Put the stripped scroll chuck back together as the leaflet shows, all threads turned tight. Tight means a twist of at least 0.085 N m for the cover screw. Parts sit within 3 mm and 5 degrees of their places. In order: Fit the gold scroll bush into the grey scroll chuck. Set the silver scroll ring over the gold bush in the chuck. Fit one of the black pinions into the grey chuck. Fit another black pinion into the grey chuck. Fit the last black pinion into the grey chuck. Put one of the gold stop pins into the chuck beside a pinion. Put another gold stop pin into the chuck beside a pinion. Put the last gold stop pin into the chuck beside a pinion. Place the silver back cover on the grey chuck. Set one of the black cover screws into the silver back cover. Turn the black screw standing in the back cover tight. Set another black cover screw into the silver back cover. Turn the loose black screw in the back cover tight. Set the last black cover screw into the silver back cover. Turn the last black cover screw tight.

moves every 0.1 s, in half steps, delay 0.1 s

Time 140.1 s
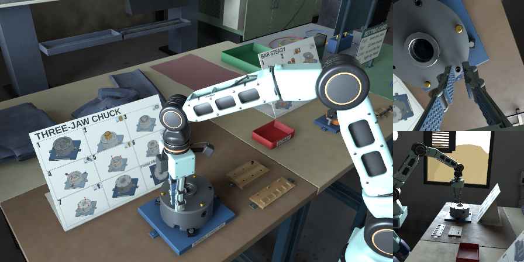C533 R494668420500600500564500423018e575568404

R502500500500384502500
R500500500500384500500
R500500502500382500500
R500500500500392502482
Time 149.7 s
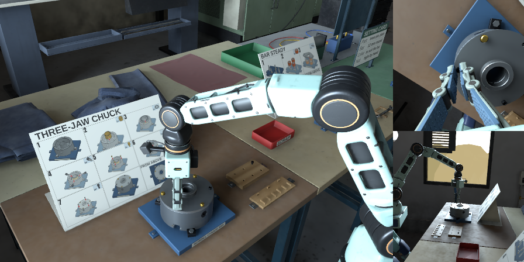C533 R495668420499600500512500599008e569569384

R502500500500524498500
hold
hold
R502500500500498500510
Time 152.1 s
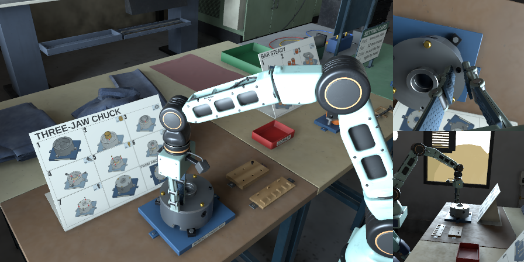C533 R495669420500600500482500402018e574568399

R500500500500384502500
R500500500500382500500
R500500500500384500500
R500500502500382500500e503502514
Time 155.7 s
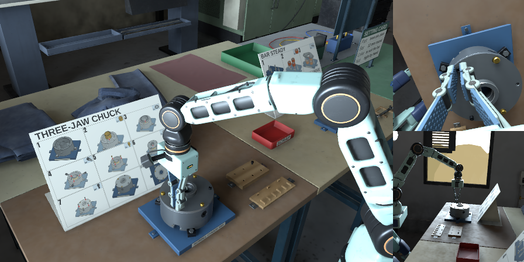C533 R495669420500600500450500587008e570568387

R500500500500618498500
R500500500500608500500
R500500500500568500500
hold
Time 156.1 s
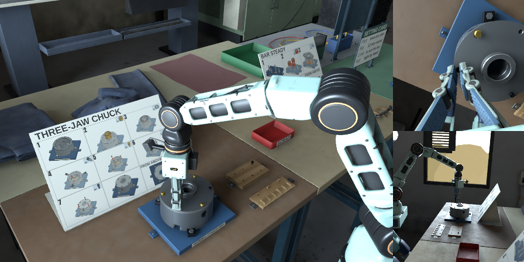C533 R495669420500600500518501598008e569569384

R500500500500504500500
hold
hold
R500500500500500500510
hold
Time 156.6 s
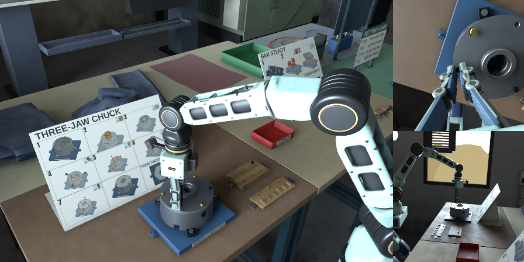C533 R495669420500600500523500597008e569569383

hold
hold
R500500500500492500500
R500500500502452500500
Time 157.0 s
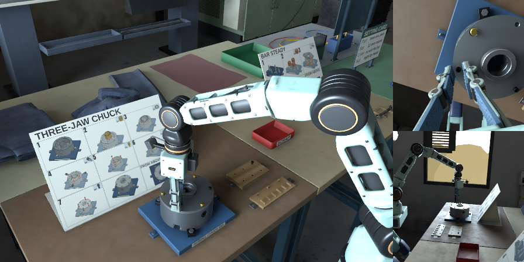C533 R495669420500600500523501597018e569569383

R500500500502408500500
R500500500500386500500
R500500500500382500500
R500500500500384500500
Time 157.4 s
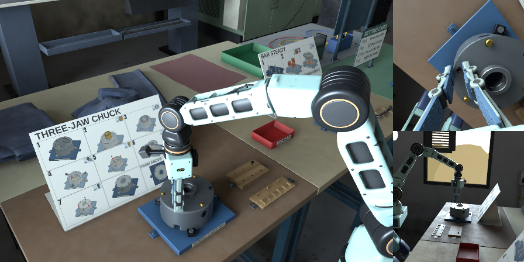C533 R495669420500600500467500594018e570568386

R500500500500384500500
R500500500498384502500
R500500500498384502500
R500500500500382500500
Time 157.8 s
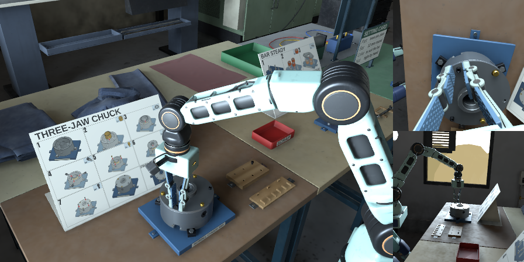C533 R495669420500600500403500525018e572568392

R498500500500382500500
R500500500500382500500
R500500500500384502500
R500500500500384502500
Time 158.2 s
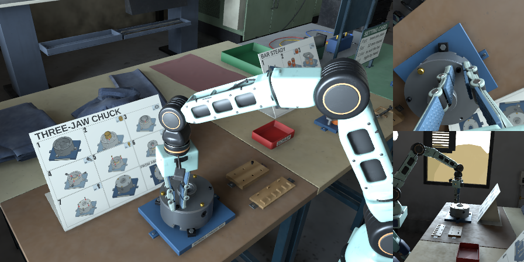C533 R495669420500600500419500442018e573568396

R500500500500382500500
R500500500500384500500
R500500500500382500500
R500500500500384500500
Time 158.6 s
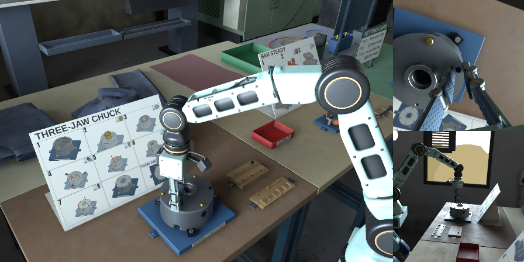C533 R495669420500600500492500400018e574568400

R500500500500384502500
R500500500500382502500
R500500500500382500500
R500500500500384500500
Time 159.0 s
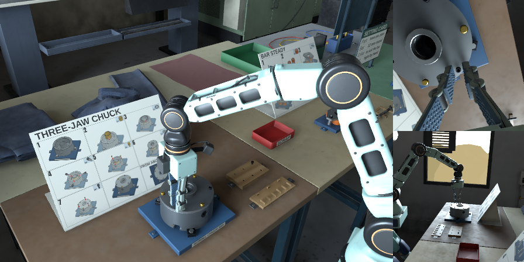C533 R495669420500600500572500430018e575568405

R500500500500384500500
R500500500500384500500
R500500500500392500482
R500500500500432502500
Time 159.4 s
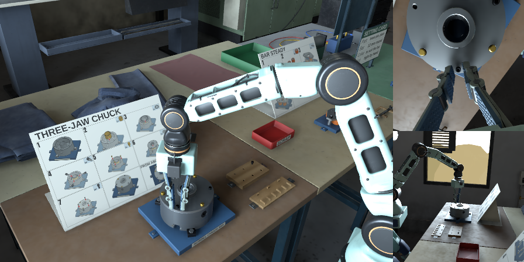C533 R495669420500600500600500500018e576569408

hold
hold
R500500500500508500500
R500500500500548498500
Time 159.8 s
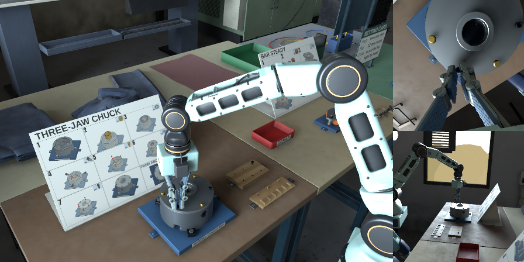C533 R495669421500600500596500529008e577569410

R500500500498592498500
R500500500500612500500
R500500498500618500500
R500500498500618498500
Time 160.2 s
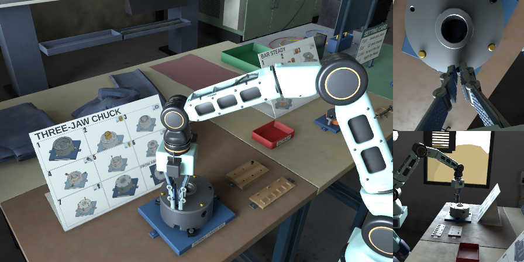C533 R495669421500600500596500473008e576569407

R500500500500616498500
R500500500500616498500
R500500500500616500500
R500500500500616500500
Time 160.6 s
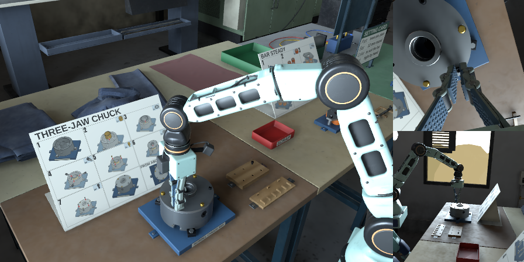C533 R495669421500600500541500409008e575568402

R500500500500618500500
R500500500500616498500
R500500500500616498500
R500500500500618500500
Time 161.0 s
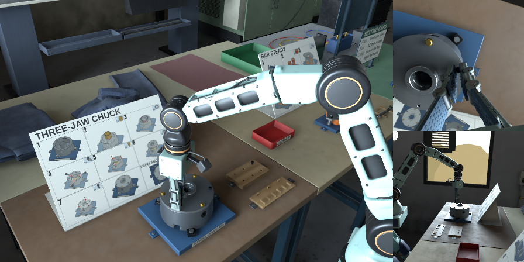C533 R495669420500600500448500415008e573568397

R500500500500618500500
R500500500500616500500
R500500500500616498500
R500500500500616498500
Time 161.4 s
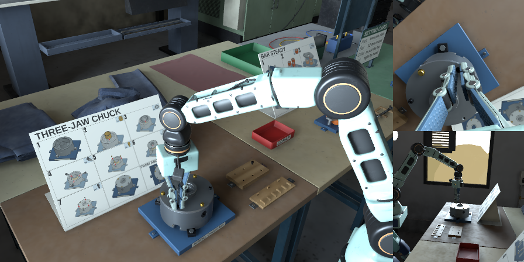C533 R495669420500600500401500486008e572568393

R500502500500616500500
R500502500500618500500
R500502500500618498500
R500502500500616498500
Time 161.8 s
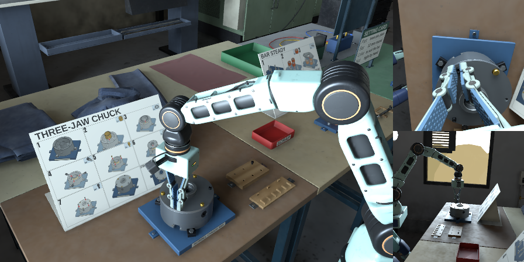C533 R495669420500600500419500558008e571568390

R500500500500616498500
R502500500500618498500
R502500500502610498500
R502500500502566500500
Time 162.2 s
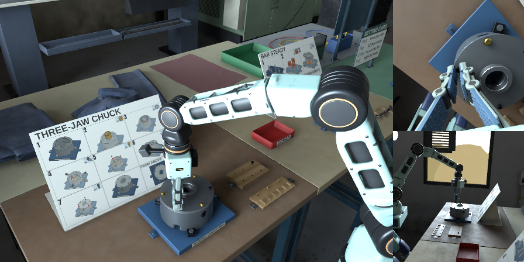C533 R495669420500600499503501600008e569569384

R500500500500524500500
hold
hold
R500500500500498500510
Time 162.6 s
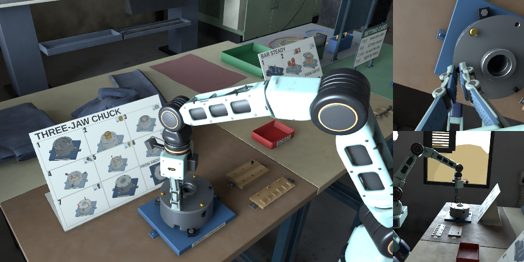C533 R495669420500600500523500597008e569569384

hold
hold
hold
R500500500500492500500
